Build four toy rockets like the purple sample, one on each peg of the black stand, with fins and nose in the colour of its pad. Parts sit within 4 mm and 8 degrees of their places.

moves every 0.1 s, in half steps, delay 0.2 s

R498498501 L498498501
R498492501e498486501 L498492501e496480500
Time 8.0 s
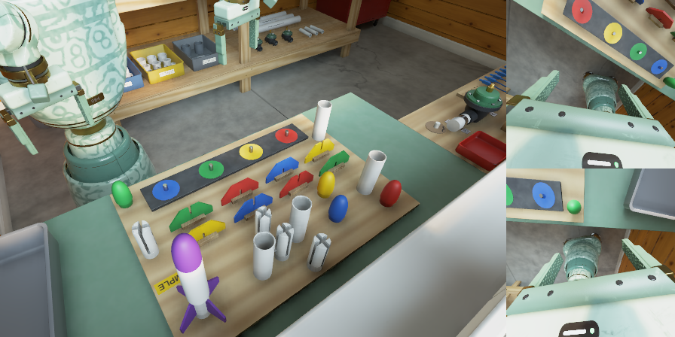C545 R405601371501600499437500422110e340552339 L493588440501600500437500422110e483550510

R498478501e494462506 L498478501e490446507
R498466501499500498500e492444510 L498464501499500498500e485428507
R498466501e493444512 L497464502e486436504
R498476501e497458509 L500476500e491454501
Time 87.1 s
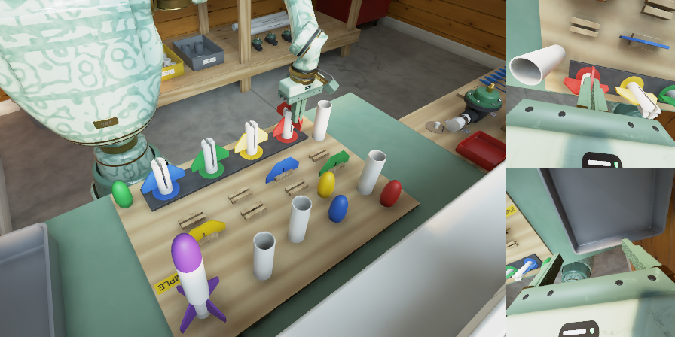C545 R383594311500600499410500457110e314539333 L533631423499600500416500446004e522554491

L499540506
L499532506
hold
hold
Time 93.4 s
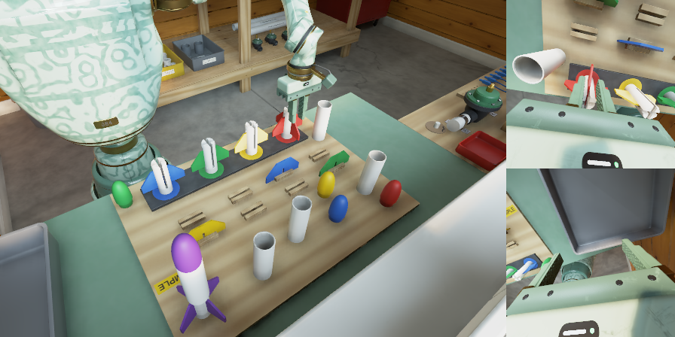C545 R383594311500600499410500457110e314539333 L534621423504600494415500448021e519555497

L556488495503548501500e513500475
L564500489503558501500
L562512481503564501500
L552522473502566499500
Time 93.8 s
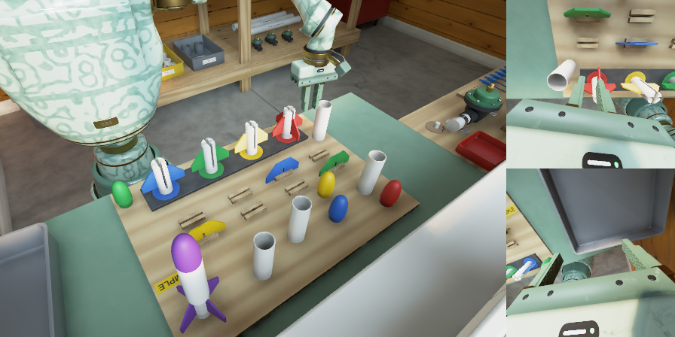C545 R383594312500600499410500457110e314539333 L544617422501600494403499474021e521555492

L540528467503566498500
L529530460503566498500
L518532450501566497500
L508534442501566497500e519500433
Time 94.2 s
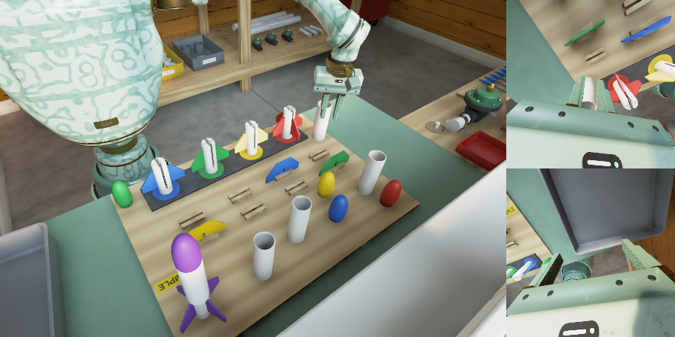C545 R383594311500600499410500457110e314539333 L555623414498600497405499530021e526555480

L497532437502562496500e515498431
L488526434502560496500
L482524443501550497500
L483518456499536498500
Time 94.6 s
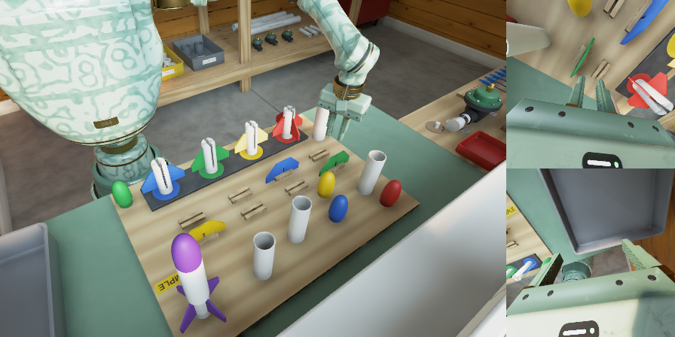C545 R383594311500600499410500457110e314539333 L556630402499600499425500567021e530555465

L489510472499522498500
hold
L499500498500502500500
hold
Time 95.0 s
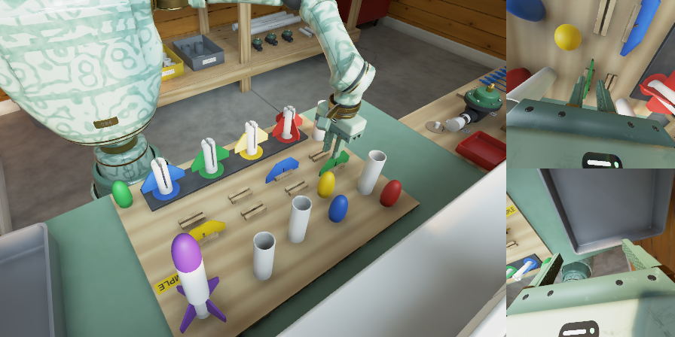C545 R383594311500600499410500457110e314539333 L553633393500600500444500583021e530556459

hold
L499526503
L498550504
L498554501
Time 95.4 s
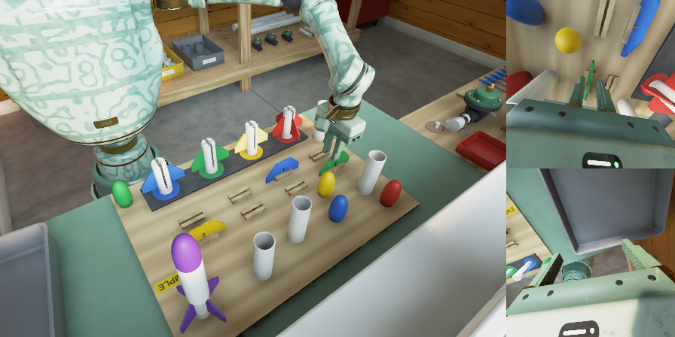C545 R383594311500600499410500457110e314539333 L553635393500600500444500583021e530557458

L500544500
L500524500
L498506501
hold
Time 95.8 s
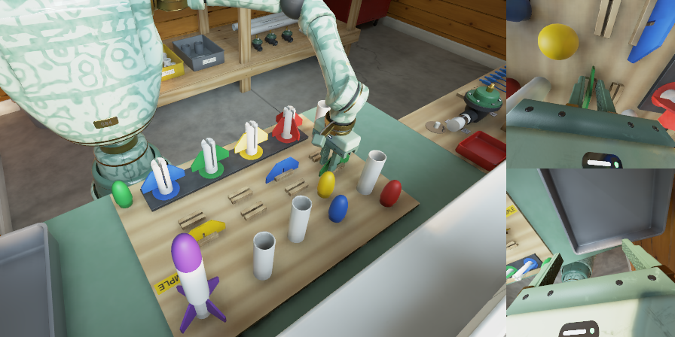C545 R383594311500600499410500457110e314539333 L553645393500600500444500583021e530560456

hold
L500498500500500500479
hold
hold
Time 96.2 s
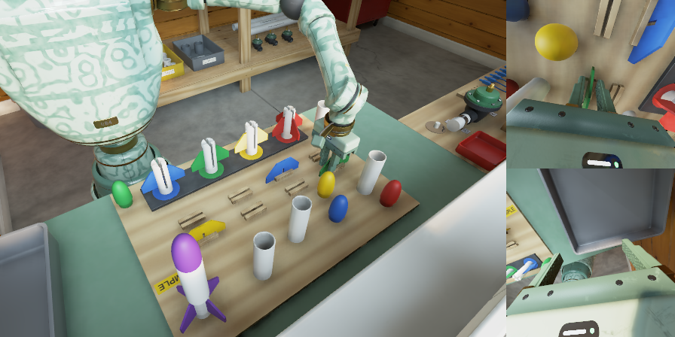C545 R383594311500600499410500457110e314539333 L553645394500600500444500583011e530560456

hold
hold
L498488501
L498478501
L500472500
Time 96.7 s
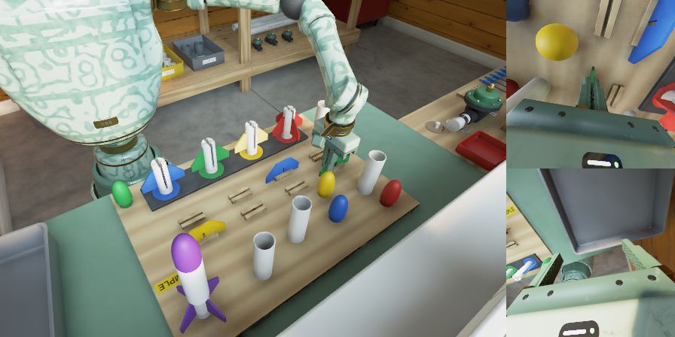C545 R383594311500600499410500457110e314539333 L552644394500600500444500583003e530560456

L500470500
L500480500
hold
hold
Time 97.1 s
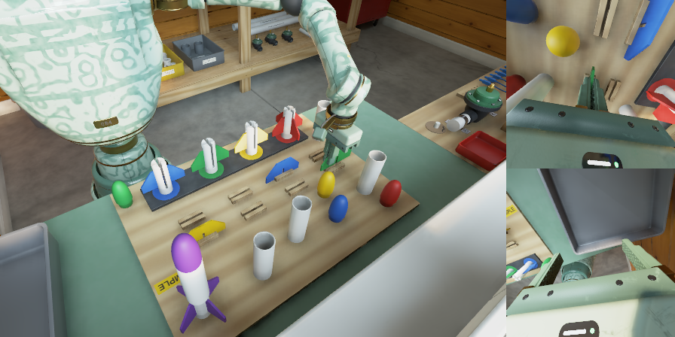C545 R383594311500600499410500457110e314539333 L553639393500600500444500583003e530558458

hold
hold
L498480501
L498458501
L496442500500498500500
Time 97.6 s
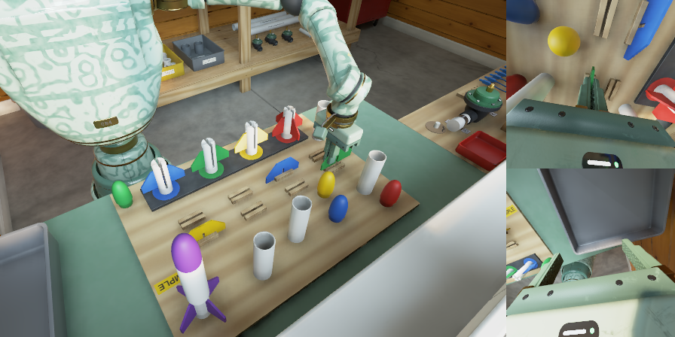C545 R383594311500600499410500457110e314539333 L552637393500600500444500583003e530558458

L487434499500494500500
L470442498500482500500e500476514
L449454495501470502500
L429458494501456502500
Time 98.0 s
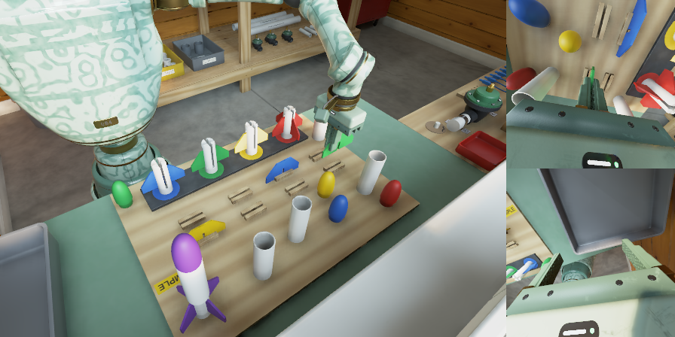C545 R383594311500600499410500457110e314539333 L549624393500600499438501579003e530553462

L414460492500446500500
L405458490500442500500
L401458490501440502500
L400458489501440502500
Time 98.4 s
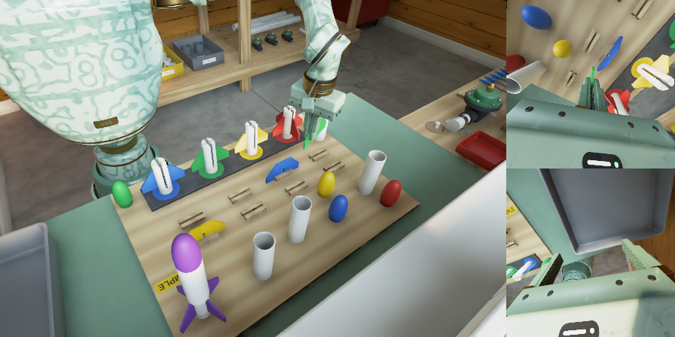C545 R383594311500600499410500457110e314539333 L529614392501600499411501545003e530550464

L400458489501440502500
L400466489501440502500e501472468
L401480490501438502500e500468460
L401496490499438503500
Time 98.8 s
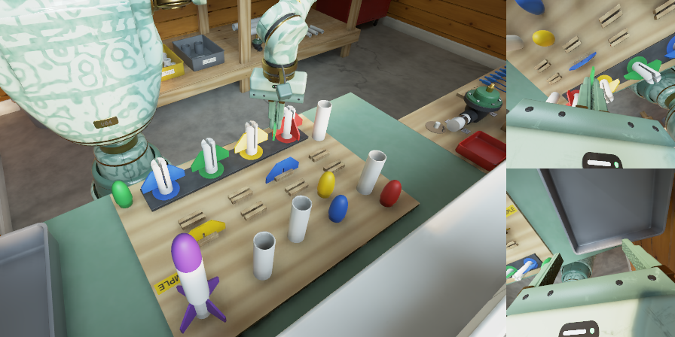C545 R383594311500600499410500457110e314539333 L510606390501600500400501507003e530546459

L401508490499440503500
L408514491501446502500
L419516493501452502500
L437514495498462501500
